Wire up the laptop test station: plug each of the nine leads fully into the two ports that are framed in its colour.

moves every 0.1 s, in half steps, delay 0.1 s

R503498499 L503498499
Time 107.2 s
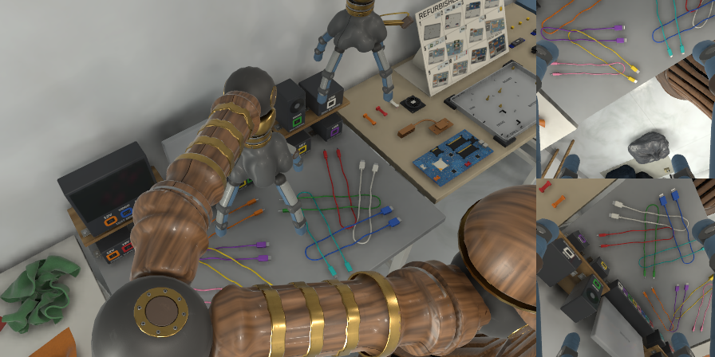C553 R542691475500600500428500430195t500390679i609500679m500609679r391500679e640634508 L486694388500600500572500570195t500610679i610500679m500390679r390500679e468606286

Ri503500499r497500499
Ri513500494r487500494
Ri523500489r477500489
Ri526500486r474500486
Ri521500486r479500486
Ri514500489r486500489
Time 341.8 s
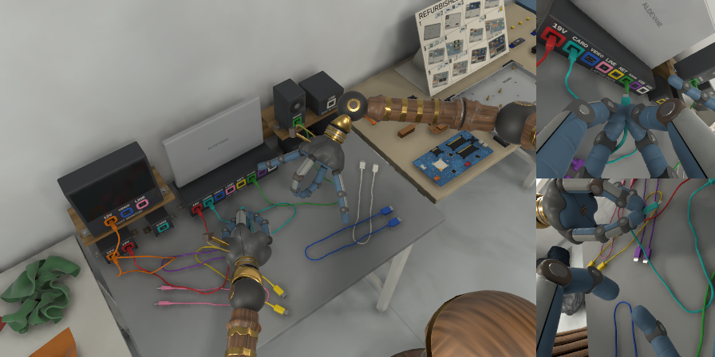C553 R506761432450561439538579547028t500476663i644500660m500524663r354500657e647718453 L468767420492534594489406533002t500509676i510500676m502488677r488502677e475731251

R468504473534470478500 L422520478482492536500e475470506
R468506473535470481500 L423520481481492537500
R468506474534468482500 L427520482481492537500
R467508472535468485500 L429522483479494537500e470470522
R467510472538470489500 L430522486478494538500e467466529
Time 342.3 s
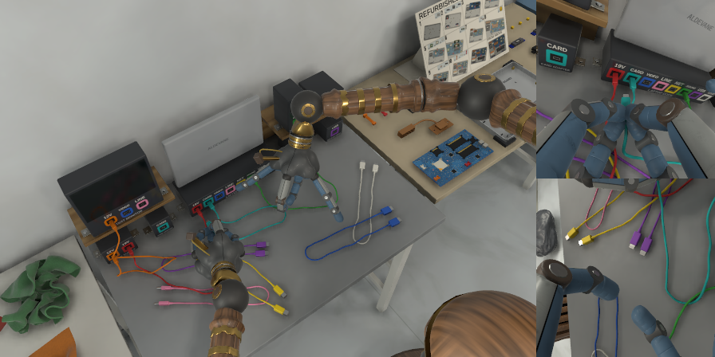C553 R498763425481586452531551580028t500476663i644500660m500524663r354500657e618697455 L445774414472544585519415550002t500509676i510500676m501488677r488502677e470724251

R470512473540470489500 L430522490478492538500
R472512474539468491500 L429524492479492537500
R473514472538468493500 L431526497482494529500
R473518472539470496500e427464458 L437528504487496520500e472474547
R472526474533474500500e436476458 L451524511492498512500e476478544
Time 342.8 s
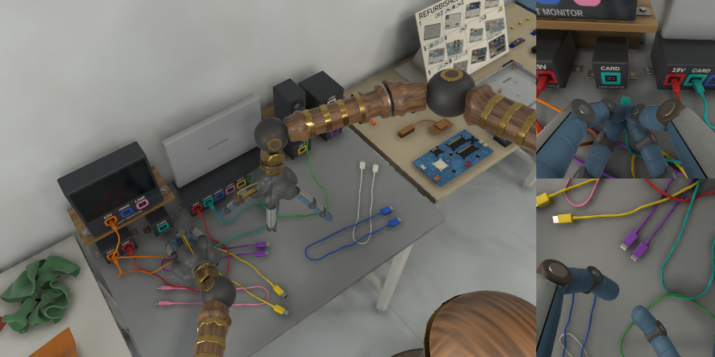C553 R489768419499599484507516598028t500476663i644500660m500524663r354500657e594684446 L424782412453547575540436565002t500509676i510500676m501488677r488502677e463718258

R473534477526480501500 L467518516
R483538484515488500500 L484510515
R492534490 L495500511
R498520495501500503500 L499496506
hold
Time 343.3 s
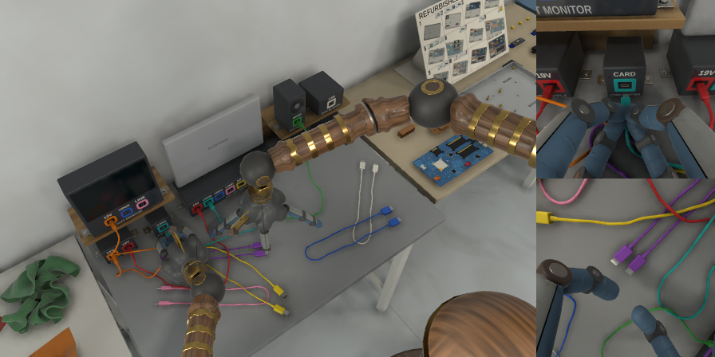C553 R483778415501600500494500600028t500476663i644500660m500524663r354500657e583682437 L417786415451547574542439567002t500509676i510500676m501488677r488502677e460716266

L502498501
hold
hold
hold
L498494504498500504500
R504498500 L494492508498500505500
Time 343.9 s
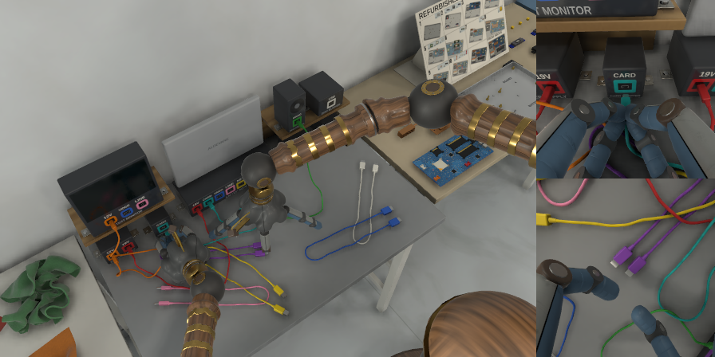C553 R483778415500600500494500600028t500476663i644500660m500524663r354500657e583683437 L416786416451547573542439567002t500509676i510500676m501488677r488502677e460716266

L495492511
L497496507499500502500
L498498504
L500498504
hold
